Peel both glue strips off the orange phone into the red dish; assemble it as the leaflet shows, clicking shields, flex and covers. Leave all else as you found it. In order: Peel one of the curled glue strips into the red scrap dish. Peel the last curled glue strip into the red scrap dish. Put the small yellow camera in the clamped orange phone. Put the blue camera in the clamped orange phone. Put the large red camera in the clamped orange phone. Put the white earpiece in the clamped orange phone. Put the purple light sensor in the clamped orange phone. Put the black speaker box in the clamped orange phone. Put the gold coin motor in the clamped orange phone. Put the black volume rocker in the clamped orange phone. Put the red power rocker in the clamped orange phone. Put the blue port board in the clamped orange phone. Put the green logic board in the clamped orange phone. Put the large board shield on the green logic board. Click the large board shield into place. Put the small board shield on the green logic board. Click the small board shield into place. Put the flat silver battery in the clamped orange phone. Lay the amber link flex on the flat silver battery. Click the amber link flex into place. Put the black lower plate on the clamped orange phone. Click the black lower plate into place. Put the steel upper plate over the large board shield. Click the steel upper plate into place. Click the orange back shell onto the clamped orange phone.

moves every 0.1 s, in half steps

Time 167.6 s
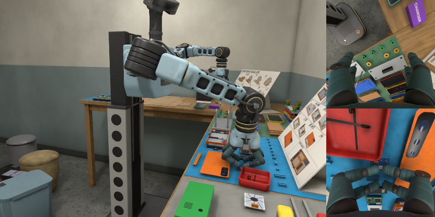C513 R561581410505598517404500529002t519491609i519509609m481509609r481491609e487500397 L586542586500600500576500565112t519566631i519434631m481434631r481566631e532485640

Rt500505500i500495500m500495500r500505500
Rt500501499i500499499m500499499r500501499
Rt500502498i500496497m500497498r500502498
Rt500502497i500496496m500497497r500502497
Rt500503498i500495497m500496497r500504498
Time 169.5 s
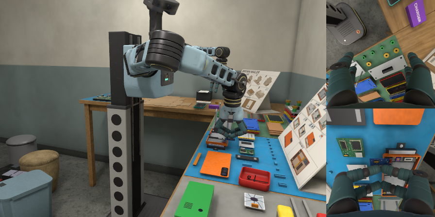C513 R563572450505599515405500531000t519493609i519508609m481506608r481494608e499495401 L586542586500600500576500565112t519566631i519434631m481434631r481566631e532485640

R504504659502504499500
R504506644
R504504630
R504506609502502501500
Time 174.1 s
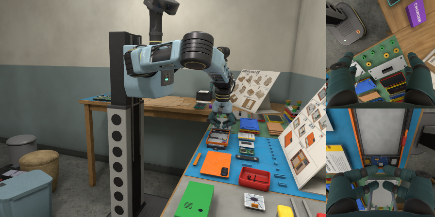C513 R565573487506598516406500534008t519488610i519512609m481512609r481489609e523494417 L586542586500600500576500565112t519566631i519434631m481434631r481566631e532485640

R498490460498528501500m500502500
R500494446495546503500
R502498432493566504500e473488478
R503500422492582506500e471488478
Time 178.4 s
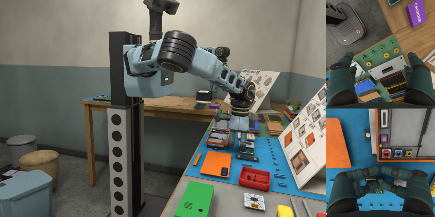C513 R568580441500600499534501594000t519493608i519507608m481509609r481490609e507495405 L586542586500600500576500565112t519566631i519434631m481434631r481566631e532485640

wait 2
R495488503
R490476508
R476462520
R458456538e483474495
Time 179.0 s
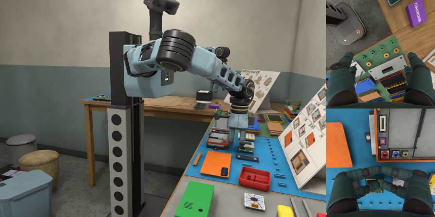C513 R566577442500600499534501594000t519493608i519507608m481509609r481490609e506494405 L586542586500600500576500565112t519566631i519434631m481434631r481566631e532485640

R437462557
R422474572
R417488575
R420498572
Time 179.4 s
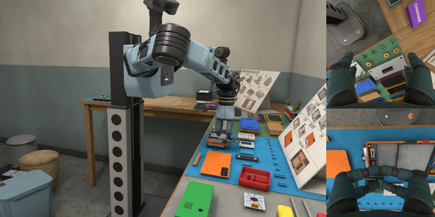C513 R556572452500600499534501594000t519493608i519507608m481509609r481491609e503491404 L586542586500600500576500565112t519566631i519434631m481434631r481566631e532485640

R431504562502500501500
R443508551e507498504
R457512538
R470514525
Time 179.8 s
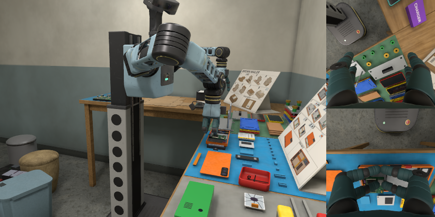C513 R546573461500600499534501594000t519493608i519507608m481509609r481491609e504490404 L586542586500600500576500565112t519566631i519434631m481434631r481566631e532485640

R482510514
hold
hold
hold
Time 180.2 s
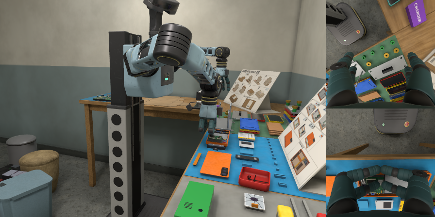C513 R544575463500600500534500594000t519493608i519507608m481509609r481491609e504491404 L586542586500600500576500565112t519566631i519434631m481434631r481566631e532485640

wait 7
R498502501
hold
R498504501
R498504499
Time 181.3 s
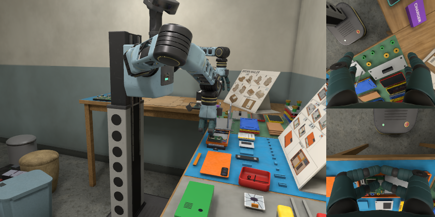C513 R544575463500600500534500594000t519493608i519507608m481509609r481491609e505491404 L586542586500600500576500565112t519566631i519434631m481434631r481566631e532485640

hold
hold
hold
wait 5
R496506499
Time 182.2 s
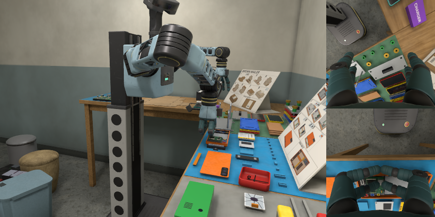C513 R544576463500600500534500594000t519493608i519507608m481509609r481491609e505491404 L586542586500600500576500565112t519566631i519434631m481434631r481566631e532485640

R496510499
R496510499
R498506499
Rt500499500i500501500m500499499r500501499
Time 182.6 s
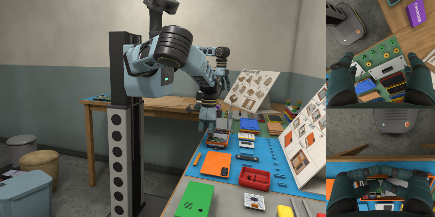C513 R544577463500600500534500594000t519493608i519507608m481509609r481490609e505492404 L586542586500600500576500565112t519566631i519434631m481434631r481566631e532485640

Rt500496501i500503501m500502500r500499500
R498500501t500494501i500505501m500504500r500497500
hold
Ri500503500
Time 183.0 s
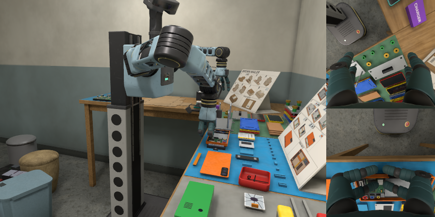C513 R544577463500600500534500594008t519488609i519512609m481512609r481488609e505492404 L586542586500600500576500565112t519566631i519434631m481434631r481566631e532485640

hold
R498496499
R498492499
R498486499
R498482499
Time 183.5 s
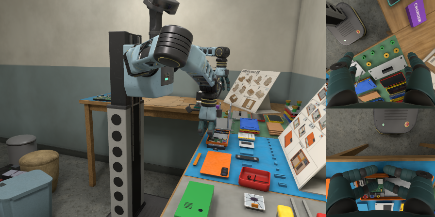C513 R544576463500600500534500594009t519487609i519513609m481513609r481488609e505492404 L586542586500600500576500565112t519566631i519434631m481434631r481566631e532485640

R498480499
R498482499
R498488499
hold
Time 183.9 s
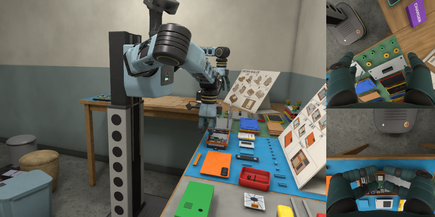C513 R544574463500600500534500594009t519487609i519513609m481513609r481488609e504490404 L586542586500600500576500565112t519566631i519434631m481434631r481566631e532485640

hold
hold
R496486491500502500500t500494500i500506500m500506500r500494500
R493474479500506500500t500485503i500515503m500515503r500485503
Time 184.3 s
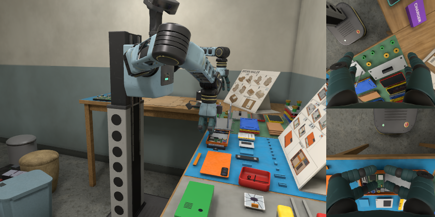C513 R544573462500600500534500594016t519484610i519516609m481516609r481485609e504490404 L586542586500600500576500565112t519566631i519434631m481434631r481566631e532485640

R489456458500518500500t500475514i500527517m500527517r500472517
R484444436500532500500t500469520i500534521m500534521r500466521
R479430411500546500500t500462516i500540516m500540516r500460516
R473420393500556500500
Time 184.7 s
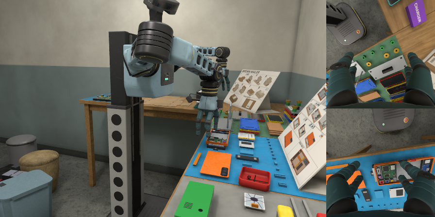C513 R542565454500600500547500588085t519448630i519550630m481550630r481450630e492490400 L586542586500600500576500565112t519566631i519434631m481434631r481566631e532485640

R470412382500562500500
R469410378500564500500
R472414382499562502500t500499500
R474422391499558502500
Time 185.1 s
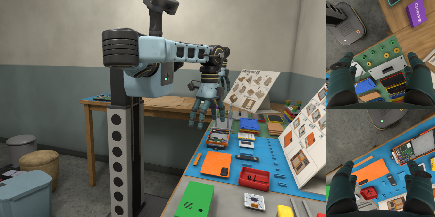C513 R538550433501600501576499565112t519434631i519566631m481566631r481434631e471494397 L586542586500600500576500565112t519566631i519434631m481434631r481566631e532485640

R476432406499552502500
R480442420498544501500
R482452435498536501500
R487464449498526501500
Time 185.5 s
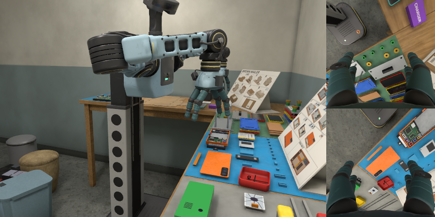C513 R535540420500600501589499545112t519434631i519566631m481566631r481434631e463497397 L586542586500600500576500565112t519566631i519434631m481434631r481566631e532485640

R492476469498518501500
hold
R497494495
hold
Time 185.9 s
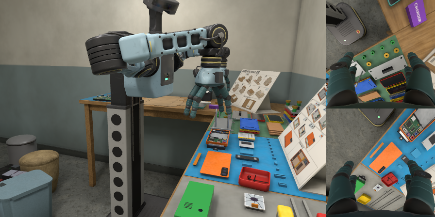C513 R534538417500600500592500540112t519434631i519566631m481566631r481434631e462498397 L586542586500600500576500565112t519566631i519434631m481434631r481566631e532485640

hold
hold
B501500502
B502500507
B504500515
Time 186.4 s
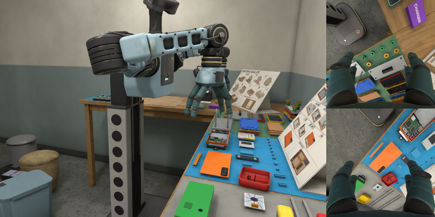C513 R535538418500600500592500540112t519434631i519566631m481566631r481434631e463498397 L586542587500600500575500566112t519566631i519434631m481434631r481566631e531485640

B507501524
B510501533
B512502541
B514502548
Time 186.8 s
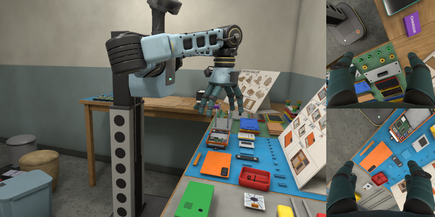C513 R546538421500600500588500547112t519434631i519566631m481566631r481434631e478498396 L584542593500600500570500571112t519566631i519434631m481434631r481566631e525485644

B516502555
B518502561
B520503567
B522503573
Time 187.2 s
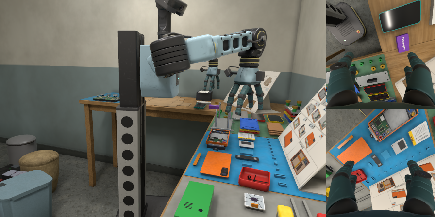C513 R572538434500600500578500562112t519434631i519566631m481566631r481434631e507498396 L578542611500600500556500583112t519566631i519434631m481434631r481566631e511485649

B523503578
B524503581
B524504584
B525504586
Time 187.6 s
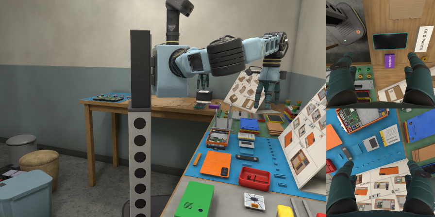C513 R600538457500600500562500578112t519434631i519566631m481566631r481434631e546498405 L566542630500600500536500593112t519566631i519434631m481434631r481566631e492485652

B526504588
B526504588
B526505588
B525504587
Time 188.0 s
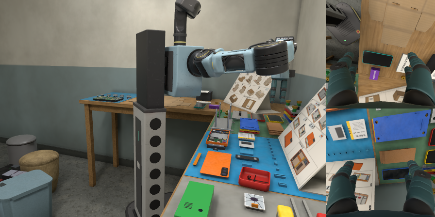C513 R624538488500600500541500591112t519434631i519566631m481566631r481434631e584498425 L548542647500600500511500599112t519566631i519434631m481434631r481566631e471485650

B525504585
B524504582
B523504578
R498500499 B522503574
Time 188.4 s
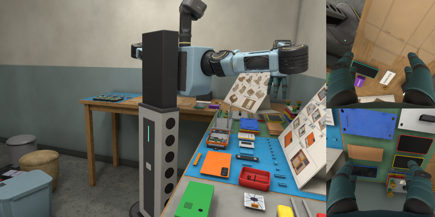C513 R639538522500600500518500598112t519434631i519566631m481566631r481434631e615498451 L527542659500600500488500599112t519566631i519434631m481434631r481566631e452485644

B520502570
B519502564
B517502557
B515502550
